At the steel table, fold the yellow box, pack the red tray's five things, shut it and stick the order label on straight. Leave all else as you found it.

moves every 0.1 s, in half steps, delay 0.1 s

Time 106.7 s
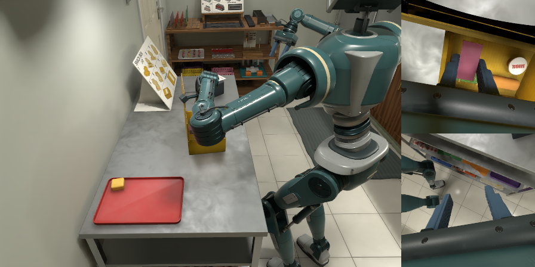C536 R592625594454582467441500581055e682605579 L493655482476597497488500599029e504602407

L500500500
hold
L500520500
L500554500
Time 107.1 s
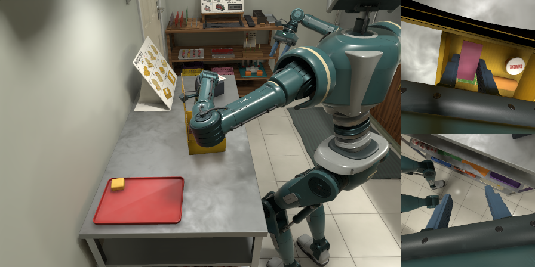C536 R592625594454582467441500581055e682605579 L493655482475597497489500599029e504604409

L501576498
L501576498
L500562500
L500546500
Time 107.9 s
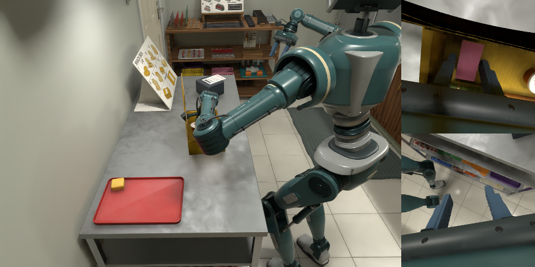C536 R592625594454582467441500581055e682605579 L493675482476597497489500599042e506612409

hold
hold
L500458500
L502418497
L509408484
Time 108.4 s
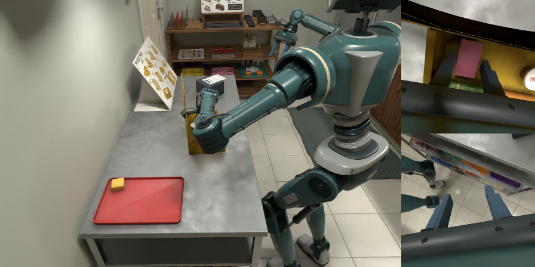C536 R592625594454582467441500581055e682605579 L493670482475597498489500599042e506611409

L517426468
L527448448
L536468430
L544482419e527316468
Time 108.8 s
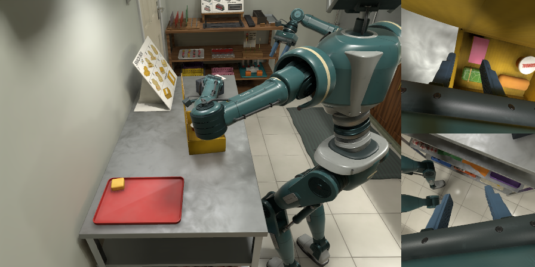C536 R592625594454582467441500581055e682605579 L497656474475597498489500599042e505594403

L545490412500498497500e545330478
L534494409e559356482
L517496412
L499496414498498499500
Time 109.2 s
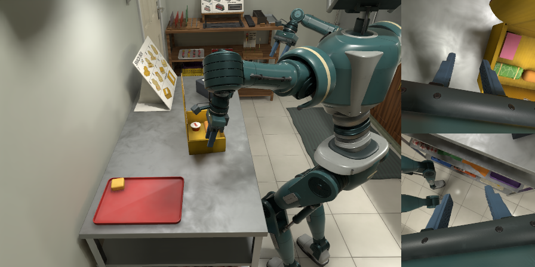C536 R592625594454582467441500581055e682605579 L505654458476597497488500599042e513559398

L484494418500498500500
L465496422500498500500
L447498426500498500500
L428500435
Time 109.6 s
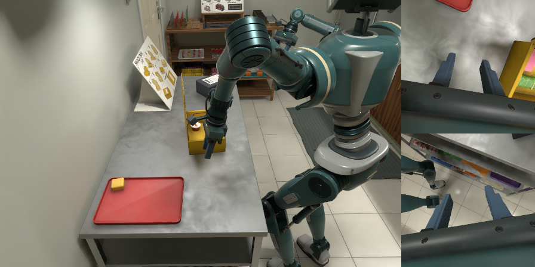C536 R593625594454582467441500581055e682605579 L501653439476597497486500599042e526542396

L417502444500498500503
L409504456
L406506466497498500504
L403508479499498502500
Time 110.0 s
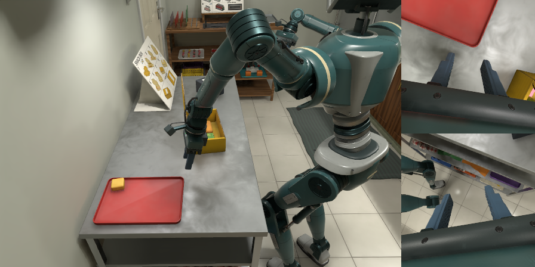C536 R592625594454582467441500581055e682605579 L483654428476597497485499599049e527539398

L402508487500498500505
L397508494
L395510500499498502504
L394512504
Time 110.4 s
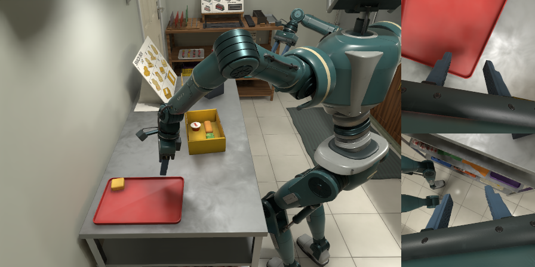C536 R592625594454582467441500581055e682605579 L462656425477597496484500599058e520548397

L394512504499498502505
L393510503
L393510503499498502505
L393510503
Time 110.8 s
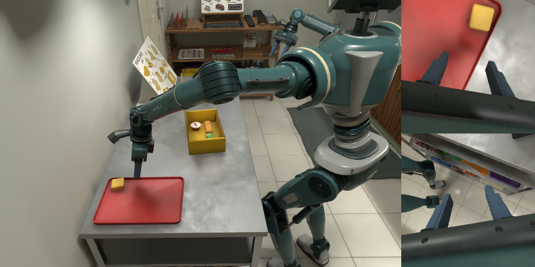C536 R592625594454582467441500581055e682605579 L440658426477597496482500598068e511565397

L401510502
L439508496499498502500
L478504497
hold
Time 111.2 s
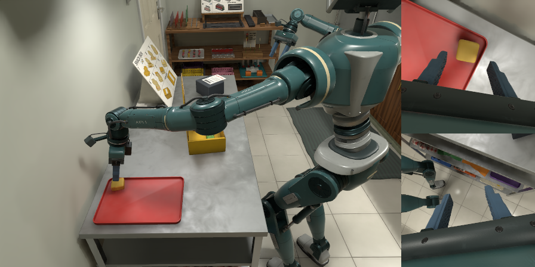C536 R592625594454582467441500581055e682605579 L424660427477597496481500598068e505590402

L499498502
L499502502500500500500
hold
hold
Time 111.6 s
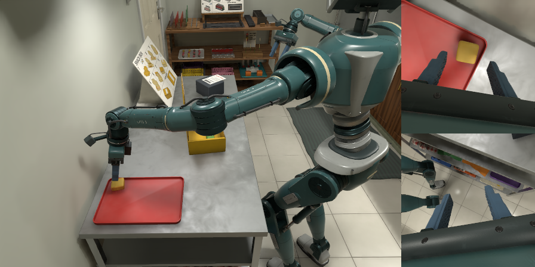C536 R592625594454582467441500581055e682605579 L424660427476597496481500598068e505590402

L496534499
L493568500
L495576504
L496554502
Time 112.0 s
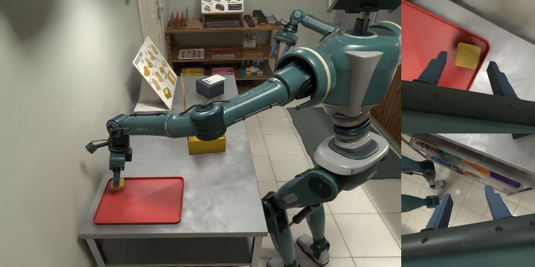C536 R592625594454582467441500581055e682605579 L423669427477597496481500598068e504596404

L500528500
hold
hold
L500500500500500500483
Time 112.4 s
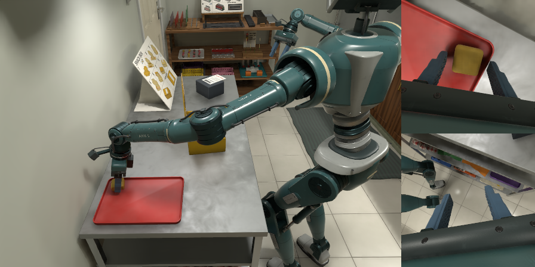C536 R592625594454582467441500581055e682605579 L422674427476597496481500598068e504601406

hold
hold
hold
hold
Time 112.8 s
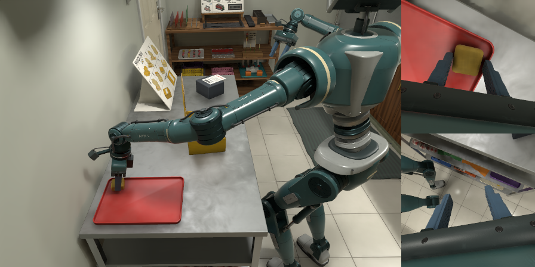C536 R592625594454582467441500581055e682605579 L423674427476597496481500598051e504601407

hold
L500500500500500500497
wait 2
L500500500500500500497
hold
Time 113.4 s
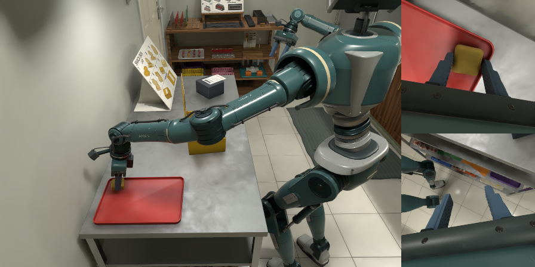C536 R592625594454582467441500581055e682605579 L423674427476597496481500598046e504601407

L500500500500500500497
hold
L500500500500500500497
hold
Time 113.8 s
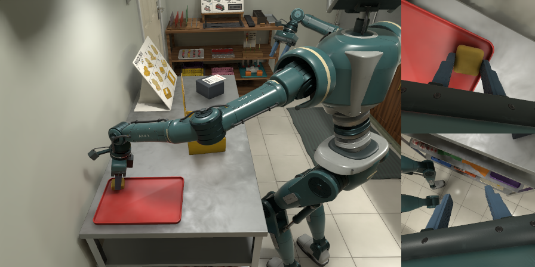C536 R592625594454582467441500581055e682605579 L423674427476597496481500598043e504601407

L498500499500500500497
hold
L500500500500500500497
hold
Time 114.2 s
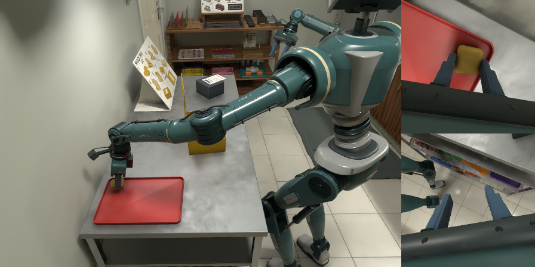C536 R592625594454582467441500581055e682605579 L422674427476597496481500598040e504601407

L500500500500500500497
L511482498
L533448498
L556428500499502502497
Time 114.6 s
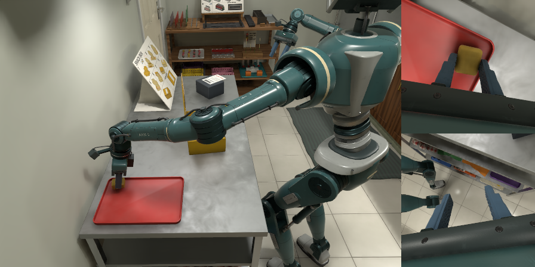C536 R592625594454582467441500581055e682605579 L424671427476597496481500598038e505599405

L575434501500502500500e518336478
L589452501e528354491
L597468497501500498500e536380494
L607480494e541396497
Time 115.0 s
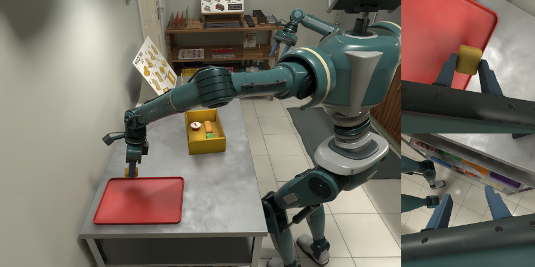C536 R592625594454582467441500581055e682605579 L440659427475597495482500598037e508569400

L611484495501502498497e543406501
L613486496
L612488497501502498500
L608490502
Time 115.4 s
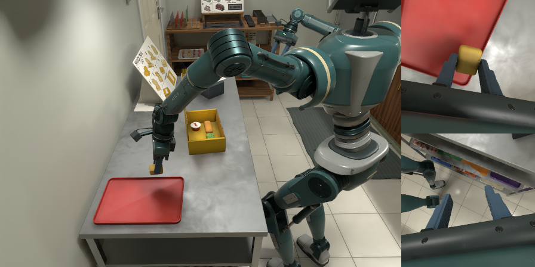C536 R592625594454582467441500581055e682605579 L462656426475597496483500599036e517549400

L605490510500502497500
L603490521500502497500
L600492531501502498500
L595496542501502498500
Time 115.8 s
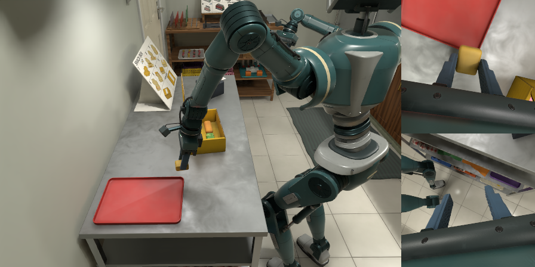C536 R592625594454582467441500581055e682605579 L484654428476597496485500599036e524537404

L590498553
L577500564500502500500
L560502571500502500500
L534502553
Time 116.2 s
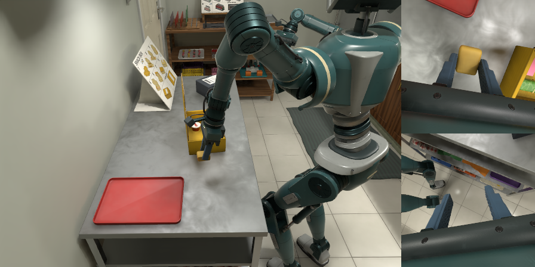C536 R592625594454582467441500581055e682605579 L502653440475597497486500599036e526537402

L513502524
hold
hold
hold
L491500540501502496500
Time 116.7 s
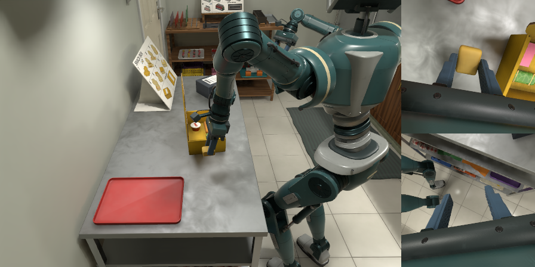C536 R592625594454582467441500581055e682605579 L505653445476597497486500599036e522541401

L486500583502504494500
L482500602502502494500
L482502599501502496500
L483502581e448596512
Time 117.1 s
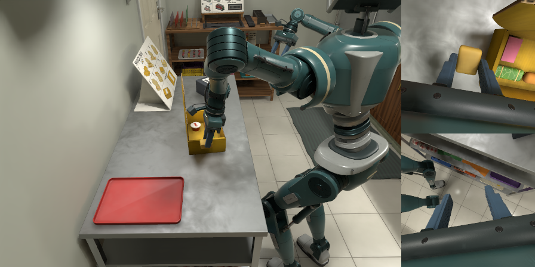C536 R592625594454582467441500581055e682605579 L502653459479598498488500599036e514551403

L485502560e463594508
L487500550e472570515
L486500549e476520542
L480502560500500503500e476460580
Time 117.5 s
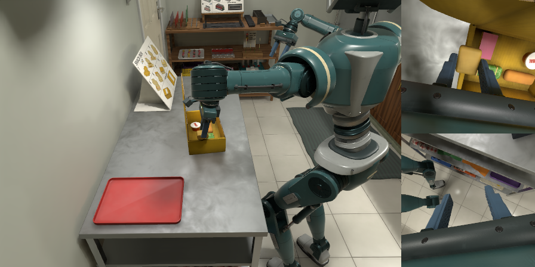C536 R592625594454582467441500581055e682605579 L499654473480598497489500599036e505570406

L477502579
L475506592500502503500
L473506598501502506500
L481506577
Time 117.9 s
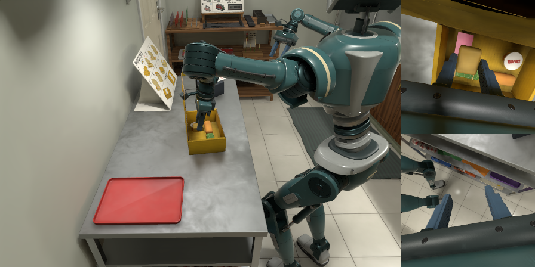C536 R592625594454582467441500581055e682605579 L494655488478598497489501599036e500561426

L491502538
hold
hold
L500504500
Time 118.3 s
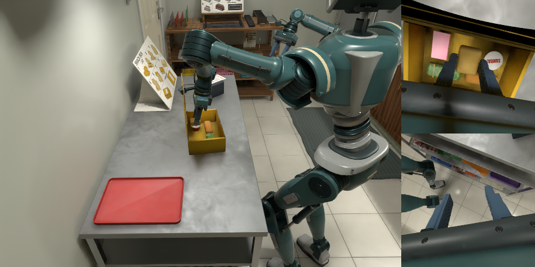C536 R592625594454582467441500581055e682605579 L492655497477597497489500599036e499558438

L500532500
L501562498
L501574498
L500566500
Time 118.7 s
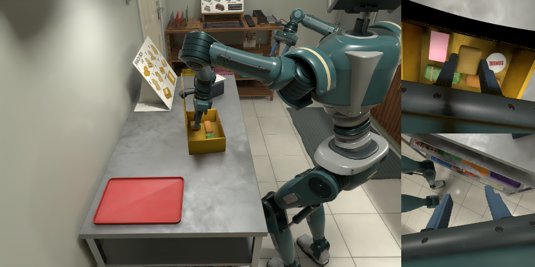C536 R592625594454582467441500581055e682605579 L492662497477597497489500599036e498561441

L500550500
L503536500500500500515
L502518501
L500506500
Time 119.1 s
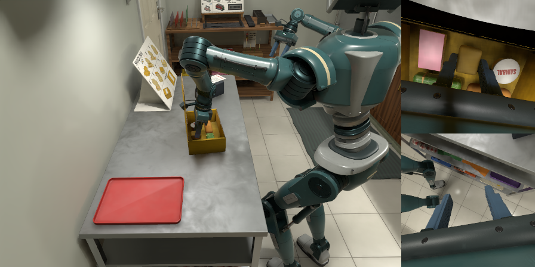C536 R592625594454582467441500581055e682605579 L492673497476597497489500599037e497566447

hold
hold
hold
L502456501
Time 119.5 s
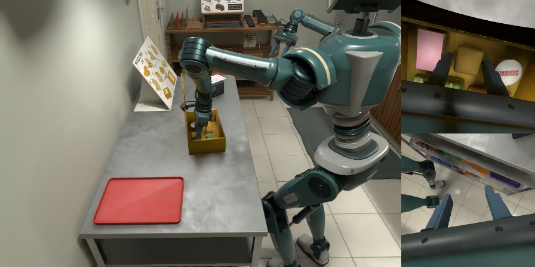C536 R592625594454582467441500581055e682605579 L492674497476597497489500599051e497566448

L505414503500502500500
L521402512500508500500
L538416519498516499500
L559432531497524498500
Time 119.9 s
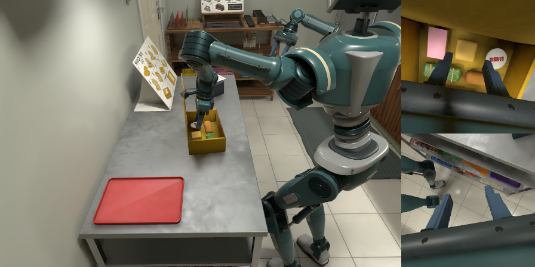C536 R592625594454582467441500581055e682605579 L495658499476597498493500600051e499560442

L575444540497530498500
L586452545496534499500
L589456547494536498500
L591458549495538497500e519476553
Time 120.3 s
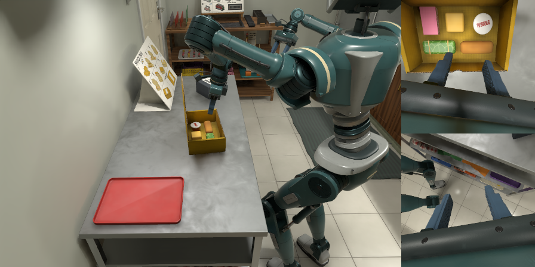C536 R592625594454582467441500581055e682605579 L510647507477597501515503599051e502552447

L591458549498538496500e512494545
L589458547497536498500e514494549
L584460544497534498500e516494550
L554474531497522498500e510498534
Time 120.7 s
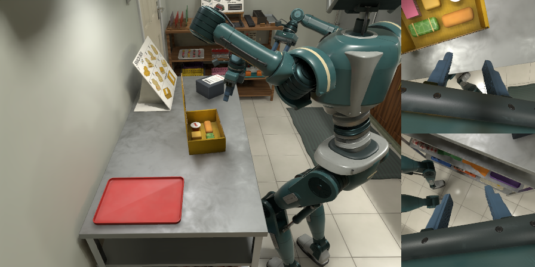C536 R592625594454582467441500581055e682605579 L527639516479598503538505592051e506548458

L519490511
hold
hold
hold
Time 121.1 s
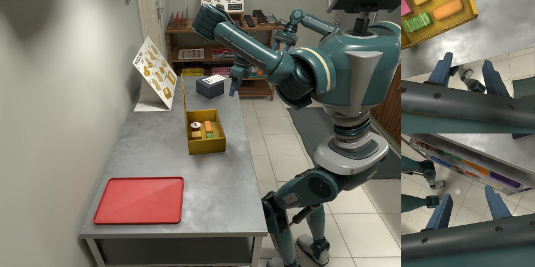C536 R592625594454582467441500581055e682605579 L533635520480598504547506588051e508548462

hold
L500500500
B500499502
B501498504
B502498507
B502497509
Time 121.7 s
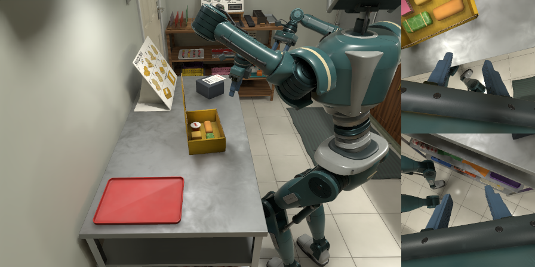C536 R592625594454582467441500581055e681605580 L534635520480598504546506589051e508548462

B502496511
B503495512
B503495514
B503495515
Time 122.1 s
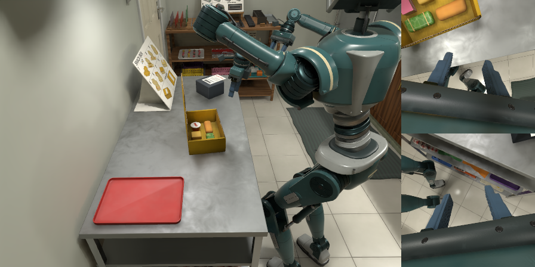C536 R589625595455582465438500579055e678605583 L533635518480598503543506590051e509548460

B503495516
B504494517
B504494518
B504493518
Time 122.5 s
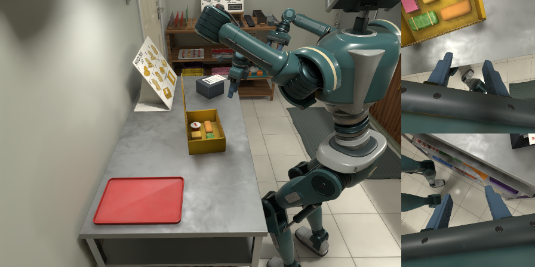C536 R584625595457582463435500576055e674605588 L531635516480598502539506592051e510548457

B504493517
B504494517
B504495517
B503495516
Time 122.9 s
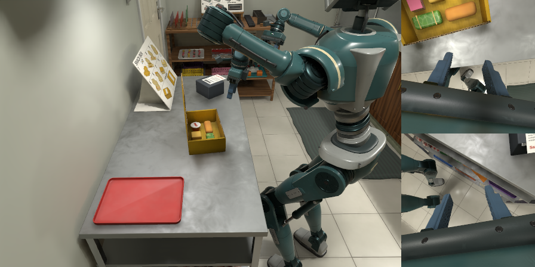C536 R578625596459582461431500572055e668605593 L530635515480598501534506594051e512548454

B503494514
B503495513
B503496511
B502497509
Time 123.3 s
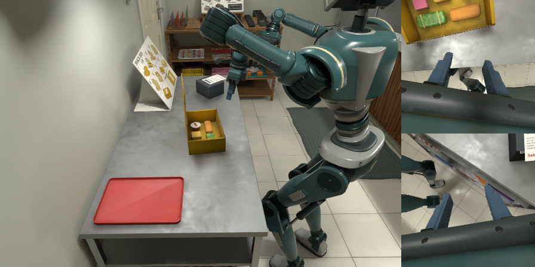C536 R574625596460582459428500569055e664605597 L529635513480598500530506595051e513548451

B501497507
B501498506
hold
B501499503
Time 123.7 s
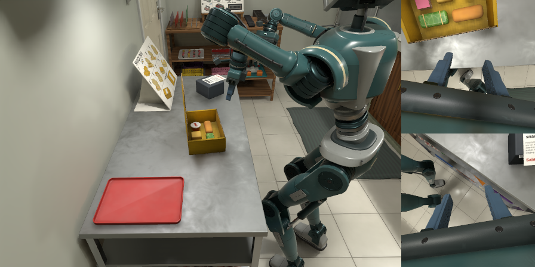C536 R571625596461582458426500568055e661605599 L528635512480598500528506596051e514548450

B502497508
B504493519
B507489530
B509485541
